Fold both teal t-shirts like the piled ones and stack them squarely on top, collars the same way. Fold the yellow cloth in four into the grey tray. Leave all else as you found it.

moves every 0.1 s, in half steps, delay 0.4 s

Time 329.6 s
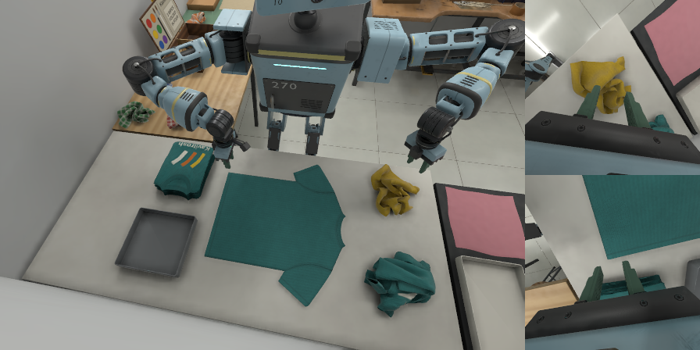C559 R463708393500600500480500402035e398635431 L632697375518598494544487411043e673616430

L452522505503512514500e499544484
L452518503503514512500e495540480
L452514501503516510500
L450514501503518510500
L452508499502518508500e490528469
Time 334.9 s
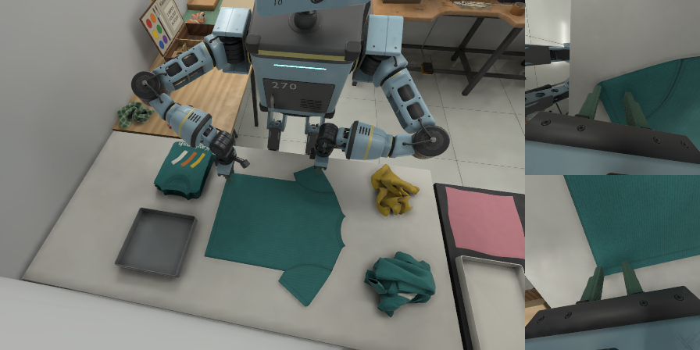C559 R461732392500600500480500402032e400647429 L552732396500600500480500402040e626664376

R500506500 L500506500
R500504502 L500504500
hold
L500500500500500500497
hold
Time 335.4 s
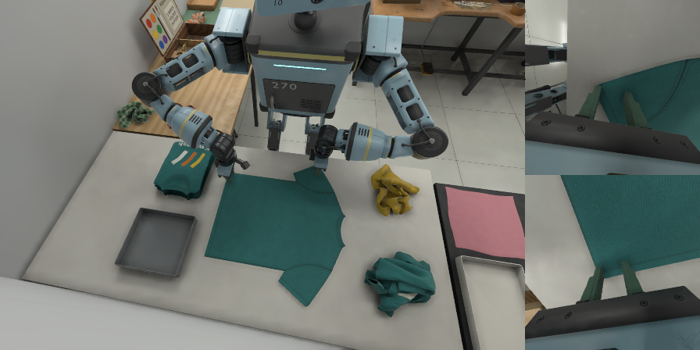C559 R461734391500600500480500402032e400647428 L552734396500600500480500402040e626665377

hold
hold
hold
R500506498 L500506500
R500510498 L500510500
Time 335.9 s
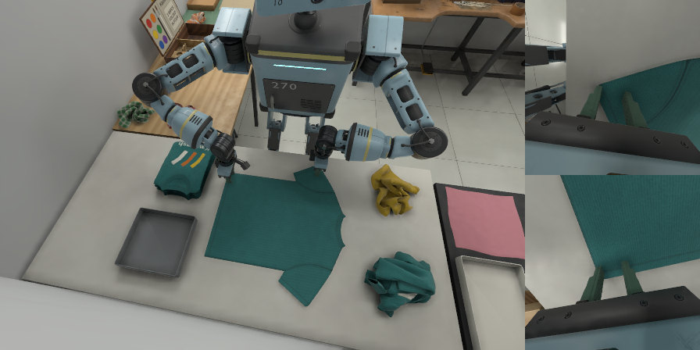C559 R461735392500600500480500402032e400647428 L552735396500600500480500402037e626666377

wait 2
R500504500500500500495 L500506500502500500495
R500504498 L500506498
R500506496500500500495 L500506496500500500490
R498506494 L500506494
R498506494500500500495 L500506492500500500494
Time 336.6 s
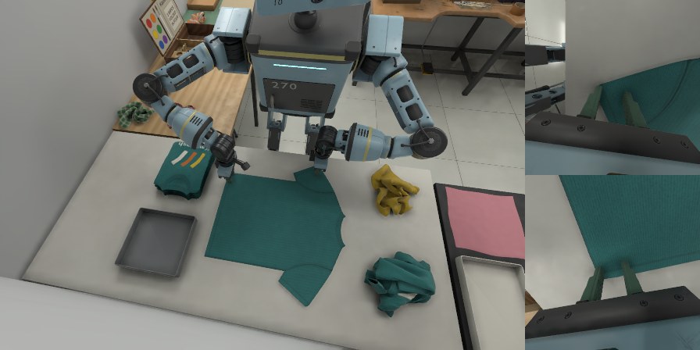C559 R461735392500600500480500402032e401648428 L552735396500600500480500402037e626666377

R498506494 L499506490
R498506496502500500495 L500506492502500498494
R498506494 L500506492
R498506494500500500494 L500506492500500500495
R498506494500500500494 L499506490
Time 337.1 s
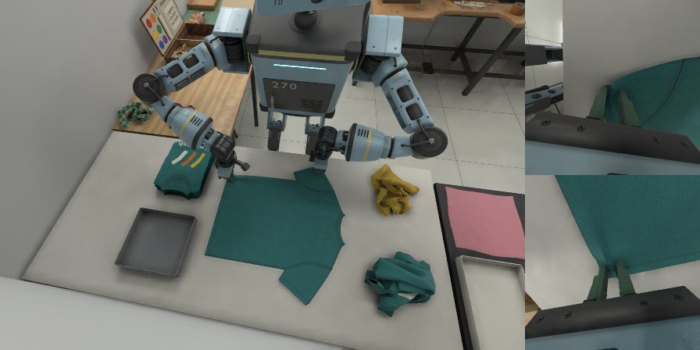C559 R461736391500600499480499402018e401648428 L551735395500600500480499402021e626666377

R498506494 L500506492500500500495
R498506492 L499506490500500500495
L500506492
R498506496500500500490
L500506496
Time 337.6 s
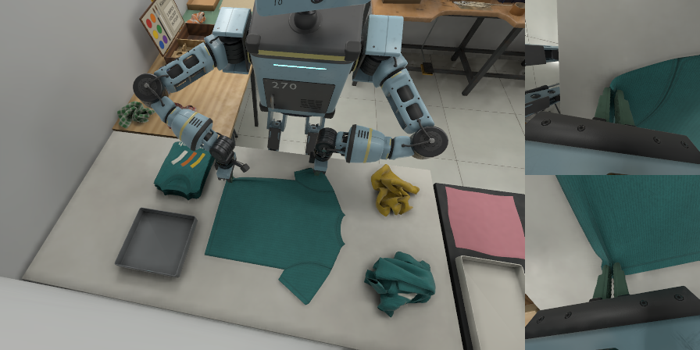C559 R461735390500600500480500402006e401648427 L551735394500600500480500402010e626665377

R500506498 L500506496500498500490
hold
hold
R500500498 L500494494
R500492498 L499478490
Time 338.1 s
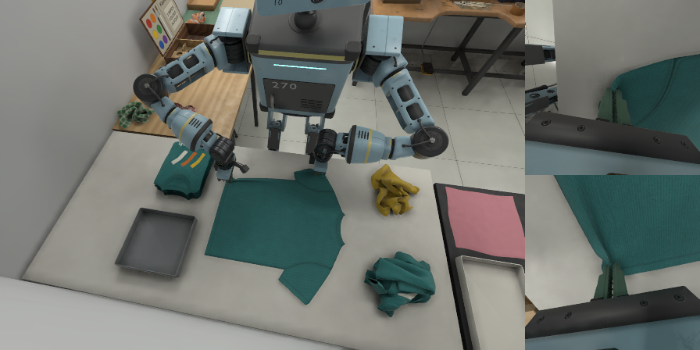C559 R460735389500600500480500402004e401648427 L551735393500600500480500402004e626665377

R500482496 L497458484
R498476496 L495446478
R498476494 L495444474
R498478492502500500500 L492448470
R497480488508500500500 L492452462504500498500e495462488
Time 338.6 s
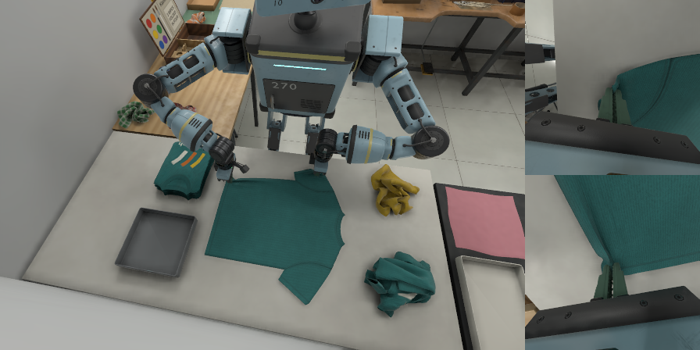C559 R460735388500600500480501402004e401648427 L551733392500600500481500402003e626664376

R497482484512500499500 L492456456508502498500
R497484484514500497500 L491462452510500497500
R497488486516500497500 L491472450510500497500
R497490484516500497500 L489476445508500500500
R499492482514500497500 L489482443508500500500
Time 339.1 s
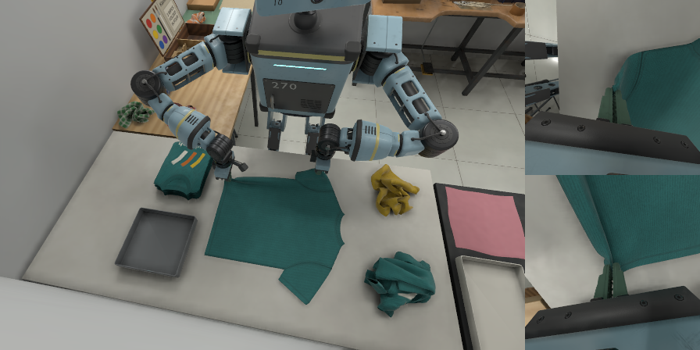C559 R460729386501600503480503402004e401644427 L549719384500600501481501402003e626655373

R497494482514500497500 L489486441508500498500
R497496484514500497500 L488492439508500498500
R495500484514500497500 L488500439508500500500
R495500482514500497500 L488506439508500500500e469496490
R497502482514500497500 L489510441508500498500
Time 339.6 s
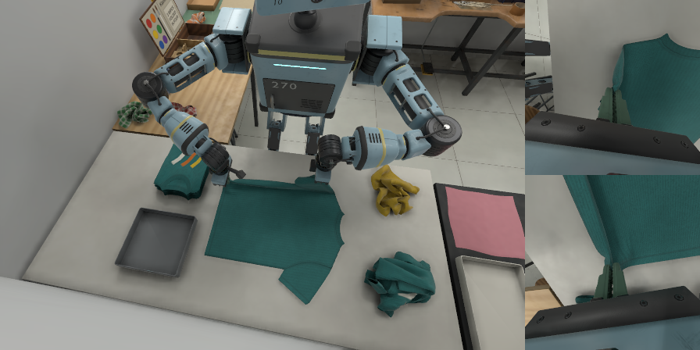C559 R459725382503599516481517403004e404643422 L546711370502599510480511403003e623650371

R497504484514500497500 L489514441508500498500
R497506484516500497500 L491520442508500498500
R497506484516500497500 L491524444508500498500
R497510484516500497500 L491532448508500498500
R497514486516500497500 L491538452508500500500
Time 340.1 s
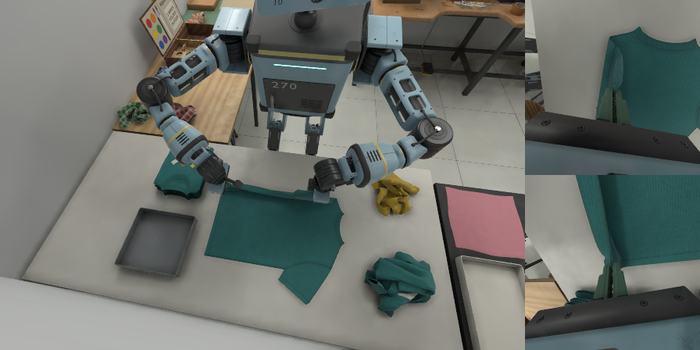C559 R458725377506595529481530406004e408644417 L543711354504598519480519404003e614649369

R497514490516500497500 L492544458508500500500
R498514492516500497500e531512476 L494548468508500498500
R498516494516500497500 L497548476508500498500
R500516494514500497500 L497546482508500498500
R500512498510500497500 L497536490506500498500
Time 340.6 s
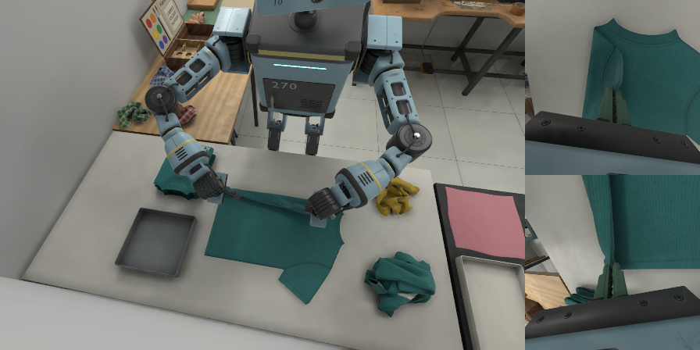C559 R457727373508590543482544412004e415648411 L540718340505596528481529406003e601653367

R500508500508500498500 L500526494504500498500
L500514498
hold
L500500500
hold
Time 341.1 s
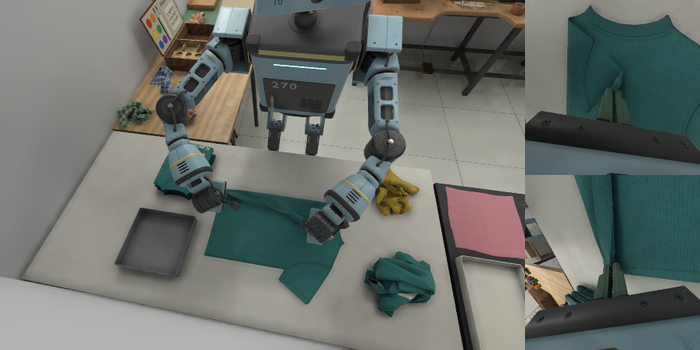C559 R457731371511583555484556419004e423652406 L539730334507593536481537409003e587659369

R500500500500500500510 L500500500500500500510
R500500500500500500503 L500500500500500500504
hold
hold
R500500500500500500509 L500500500500500500510
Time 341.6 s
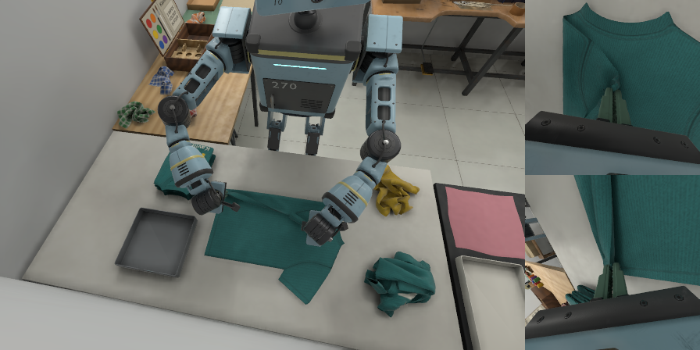C559 R457732371511582556484557420004e423653405 L539732334508593536482537409003e585660369

L500498500
hold
R500498500
hold
hold
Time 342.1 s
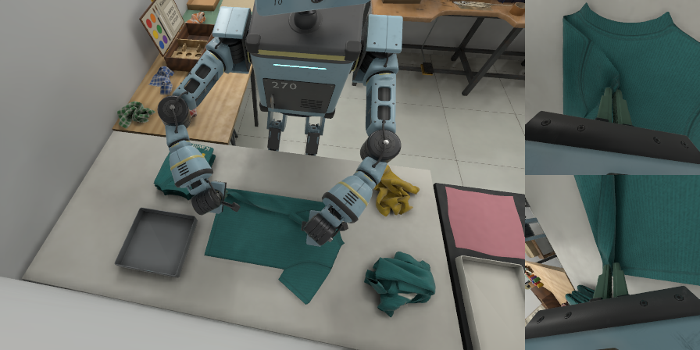C559 R457732371511582556484557419006e423653405 L539732334507593536482537409006e585660369

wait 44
R500500500500500500507 L500500500500500500508
hold
R500500500500500500503 L500498500500500500506
hold
hold
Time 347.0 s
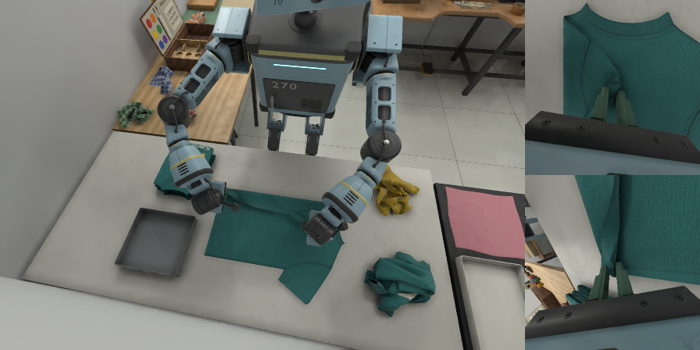C559 R457731371511582556484557419014e423653405 L539731334507593536482537409015e586660369

R500498492498500500500 L500500494496500500500
R497498484494500502500 L497500482490500503500
R494498472488500503500 L494498470484500503500
R492500462482500503503 L492498460478500505503e508486496
R492498456478500503500 L492498460476500505500
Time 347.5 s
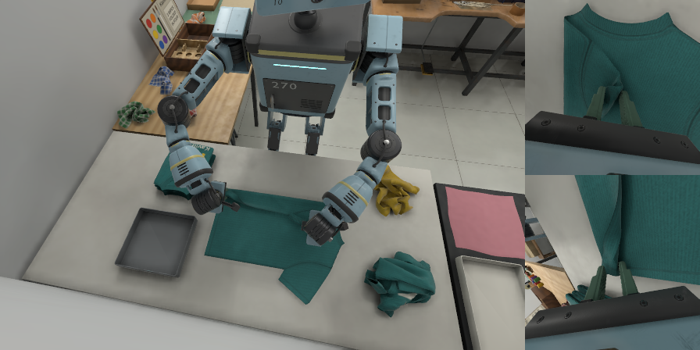C559 R457731371511582556484557419024e423653405 L539731334507593536482537409026e586660369

R492498458478500505504 L496498468478500503500
R492494460478500505500 L495494476482500503500
R492486462476500505505 L495488478484500503503
R492478462474500505500 L497480482486500503500
R492472464474500505500 L497472484486500503503
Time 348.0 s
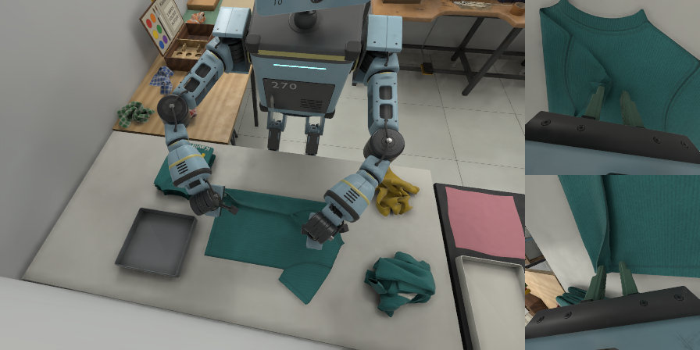C559 R455731363509589545483546413024e424651405 L538731326504598522481522404029e587658368

R494466466474500505500 L497466486488500503500
R494460466474500503503 L497460488490500503500
R494458468476500503500 L498458492492500502500
R495460474478500505500 L500458494494500500503
R497466480482500505500 L500466498498500500500e508476496
